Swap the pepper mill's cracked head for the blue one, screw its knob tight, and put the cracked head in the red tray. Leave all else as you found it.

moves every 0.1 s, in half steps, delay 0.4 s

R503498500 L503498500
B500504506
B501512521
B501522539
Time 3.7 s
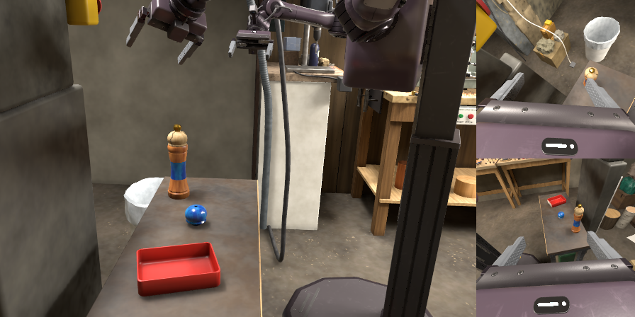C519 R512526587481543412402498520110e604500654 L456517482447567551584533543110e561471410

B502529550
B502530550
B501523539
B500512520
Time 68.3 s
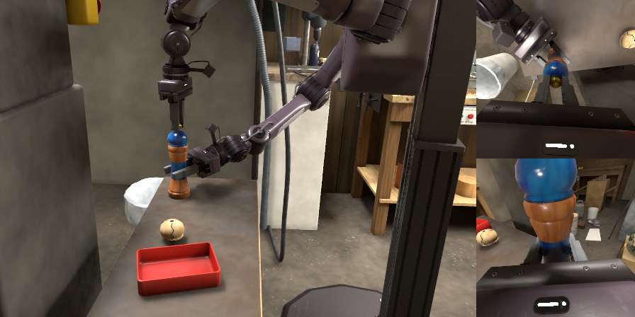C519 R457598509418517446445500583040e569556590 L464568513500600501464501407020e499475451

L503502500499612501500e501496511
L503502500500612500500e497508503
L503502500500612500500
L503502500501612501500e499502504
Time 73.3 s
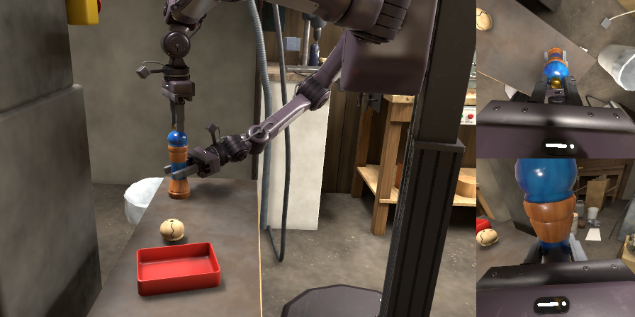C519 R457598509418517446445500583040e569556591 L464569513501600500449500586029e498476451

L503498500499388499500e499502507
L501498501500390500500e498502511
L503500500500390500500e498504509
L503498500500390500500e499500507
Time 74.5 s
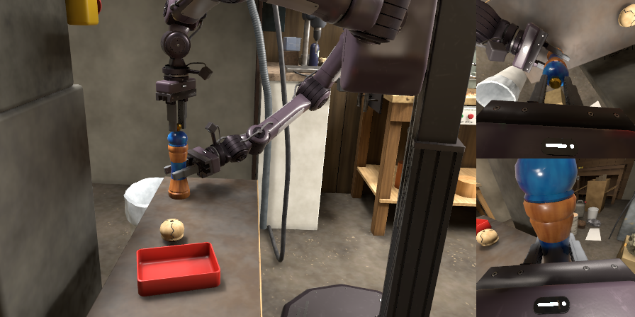C519 R457598509418517446445500583040e569556591 L463569513500600500448500414029e498477451

hold
hold
L503498500500508500500
L503498500500548500500
L503498500500588500500e504480514
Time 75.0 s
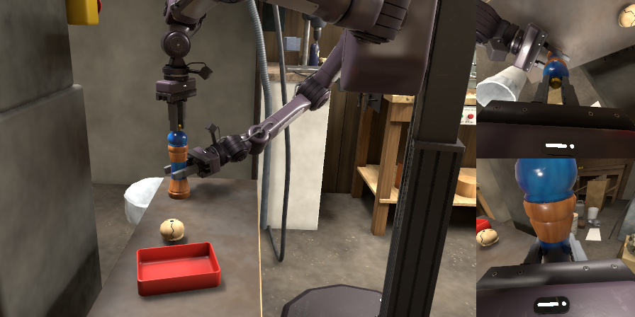C519 R457598509418517446445500583040e569556590 L464568513500600500448501414021e498477451

L503498500500606500500
L504498501501610501500
L504500501501610501500e505476515
L503500500499610501500
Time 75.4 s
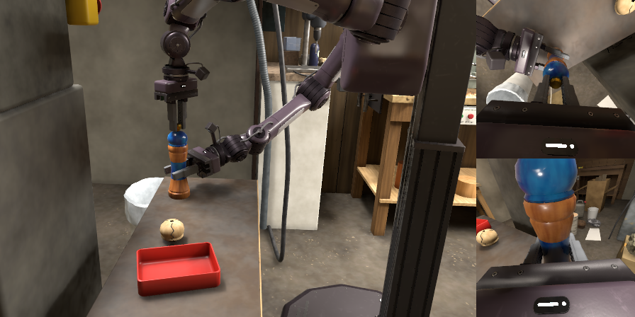C519 R457598509418517446445500583040e569556590 L464568513501600500429501430020e498476451

L503498500499610501500e502490513
L503500500500612500500
L503500500500610500500e499502507
L503500500500610500500
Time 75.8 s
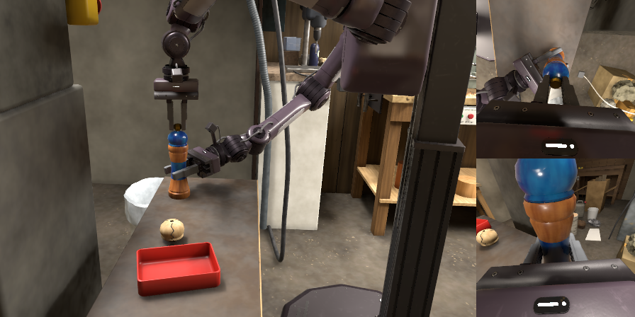C519 R457598509418517446445500583040e569556591 L464569513500600501400500505020e500471453

L503500500500610500500e499504501
L503500500501610501500e496510502
L503500500500610500500e497506503
L503500500500610500500e497506503
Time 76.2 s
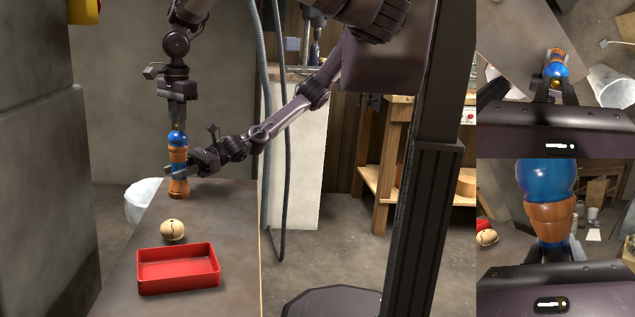C519 R457598509418517446445500583040e569556590 L464569513500600500437500577020e500468454

L503500500500612500500
L503500500500612500500e499504504
L503500500500610500500e497510500
L503500500500610500500
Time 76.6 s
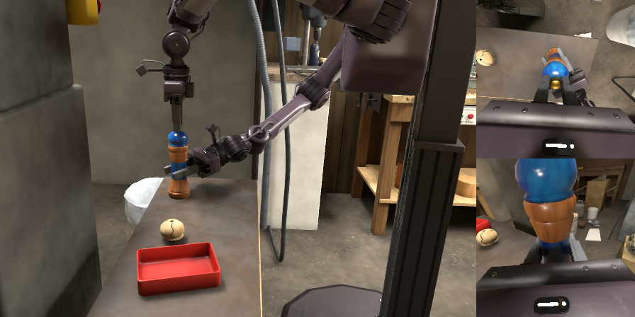C519 R457598509418517446445500583040e569556590 L464569513500600500515500599020e500469454

L503500500500610500500e499502504
L503500500500610500500
L503500500500610500500e497508503
L503500500500612500500
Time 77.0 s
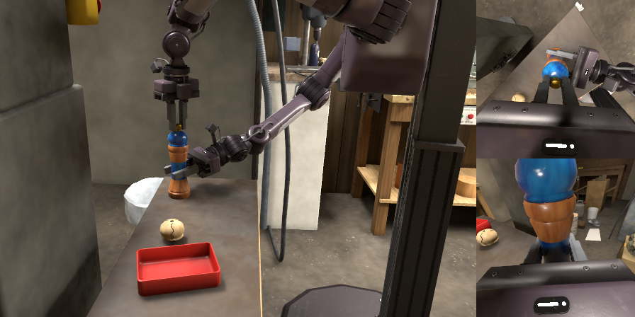C519 R457598509418517446445500583040e569556590 L464569513500600500583500555020e500469454

L503500500500612500500e499504504
L503500500500604500510
L503500500500564500509
hold
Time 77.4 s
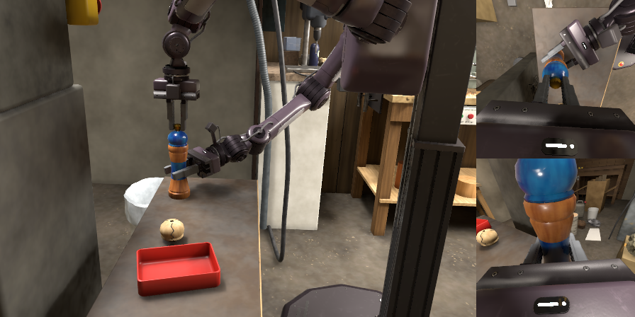C519 R457598509418517446445500583040e569556590 L464569513500600500597500475020e500468454

hold
hold
hold
hold
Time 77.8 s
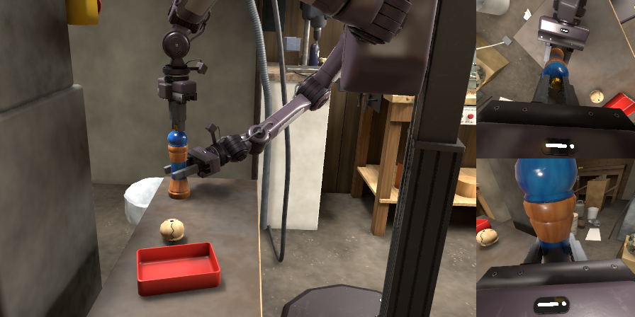C519 R457598509418517446445500583040e569556590 L464569513500600500565500424020e500467455

hold
hold
hold
hold
hold
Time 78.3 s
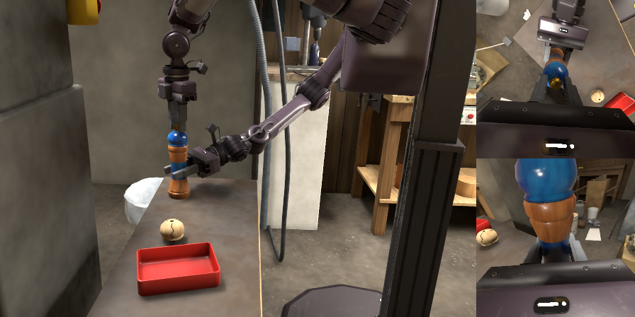C519 R457598509418517446445500583040e569556591 L464569513500600500565500424029e501467455

hold
L503498500500454500500
L503498500500408500500
L501498499500392500500
L503498500500390500500
L504498501500390500500
L503498500500390500500
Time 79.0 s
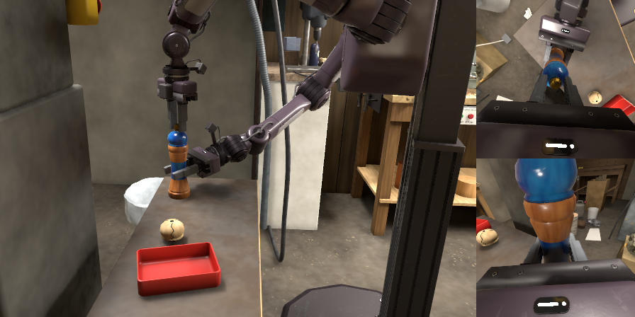C519 R457598509418517446445500583040e569556591 L464569513500600500582500442029e500470454

L501498501500388500500e494520503
L501498501500388500500e498504509
L503498500499390499500e499500510
L504498501500390500500e499498510
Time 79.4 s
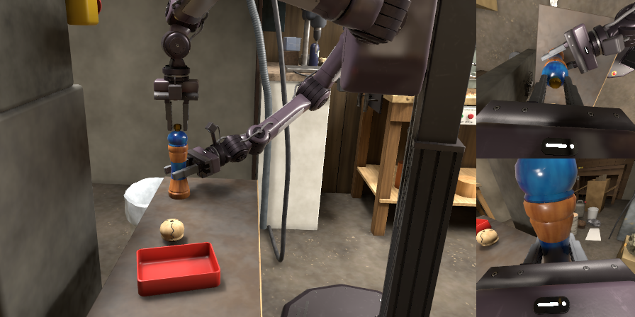C519 R457598509418517446445500583040e569556591 L464569513500600501599500511029e499474452

L504498501499390501500
L503498500500390500500e499502507
L503498500500390500500e499500507
L503496500500390500500e499498507
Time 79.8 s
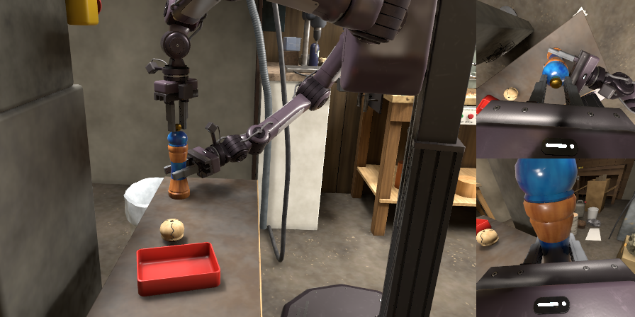C519 R457598509418517446445500583040e569556590 L463569513501600500558499581029e498476451

L503498500500388500500e499502507
L503498500500388500500e499502507
L504498501500390500500e498504509
L503498500500390500500e499500507
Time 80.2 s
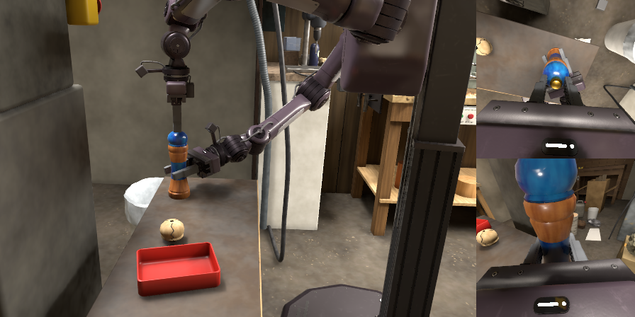C519 R457598509418517446445500583040e569555590 L464569513500600500469500595029e498476451

L503498500500390500500e499504504
L501498501500390500500e499502507
L503498500500388500500e498504509
L503498500500390500500e499500507
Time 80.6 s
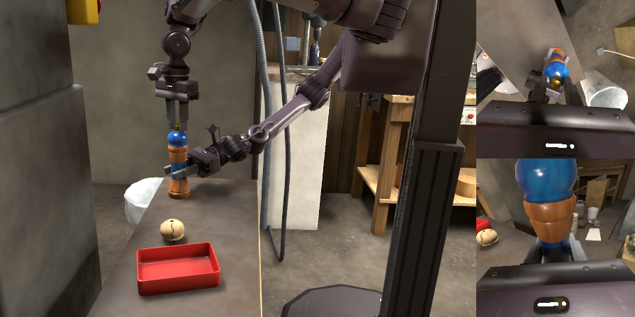C519 R457598509418517446445500583040e569556590 L464569513500600500413500550029e498476451

L503498500500390500500e499502507
L504498501500398500500e499500510
L504498501500436500500
L503498500500476500500
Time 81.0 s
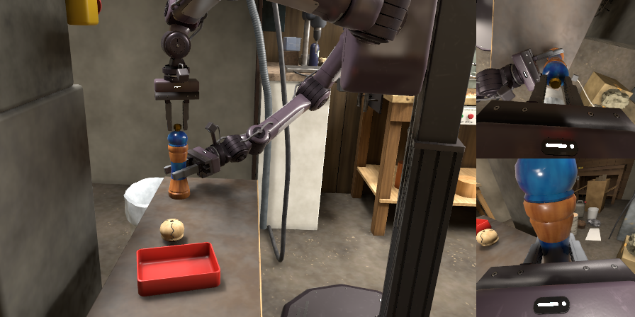C519 R457598509418517446445500583040e569556590 L463569513500600500405500468029e498476451

hold
L503498500500502500471
L503498503500502500500
hold
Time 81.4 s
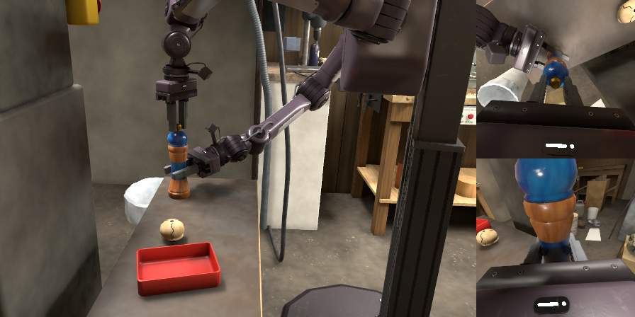C519 R457598509418517446445500583040e569556591 L464569513500600500447500415029e498475451

L503498500
hold
hold
L503498500500508500500
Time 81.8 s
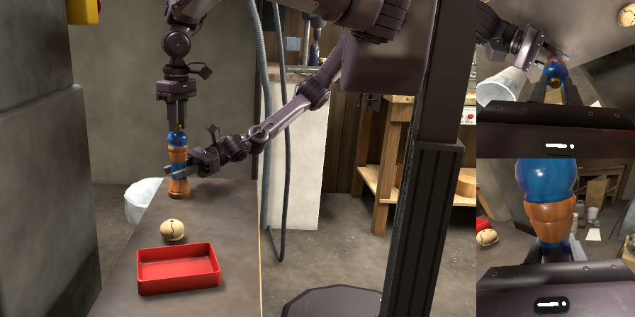C519 R457598509418517446445500583040e569556591 L464569513500600500448500415029e498476451

L503498500500546500500
L504498501499588501500e504480514
L504498501499606501500
L503498500500610500500
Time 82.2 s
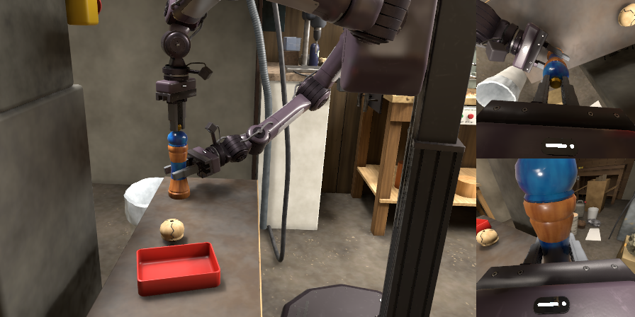C519 R457598509418517446445500583040e569556591 L464569513500600500448500415020e498476451

L503498500500610500500e505476518
L503498500499610501500e502486515
L503498500499610501500
L503498500500610500500e499504507
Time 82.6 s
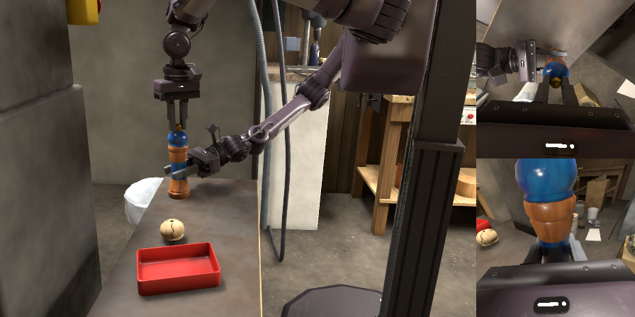C519 R457598509418517446445500583040e569556590 L464569513500600500411500454020e499472453

L503498500500610500500
L503498500500612500500e499502507
L503498500499612501500e497506506
L503498500499610501500
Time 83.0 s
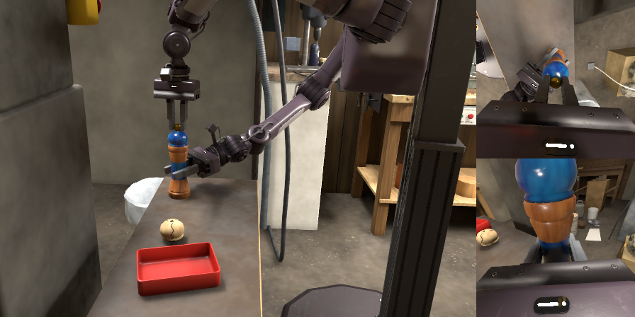C519 R457598509418517446445500583040e569555590 L464569513500600500406500535020e500468454

L503498500500610500500e497506506
L503498500500610500500
L503500500500610500500e497506506
L503498500499612501500e496510504
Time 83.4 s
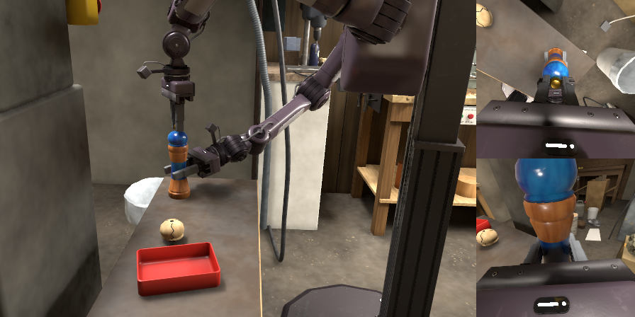C519 R457598509418517446445500583040e569556591 L464569513500600500464500593020e500469454

L503498500499612501500
L503500500500610500500e499500507
L503498500499610501500e499502507
L503498500499610501500e497506506
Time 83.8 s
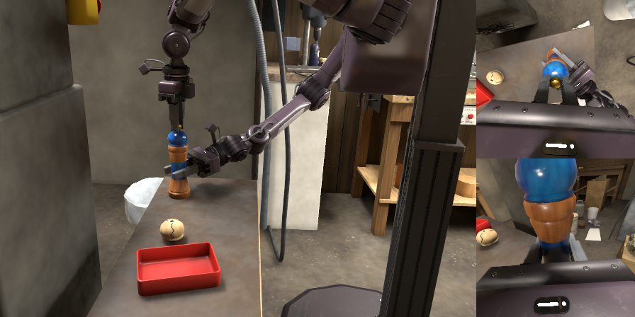C519 R457598509418517446445500583040e569556591 L464569513500600501545499590020e500468454

L503498500500610500500e497504506
L503500500500612500500e497504506
L503500500500612500500
L503500500500602500510
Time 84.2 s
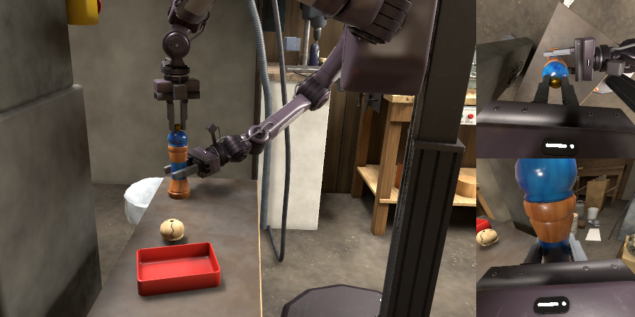C519 R457598509418517446445500583040e569556590 L464569513500600500596500526020e500468454

L503500500499564501509
hold
L503500500500504500500
hold
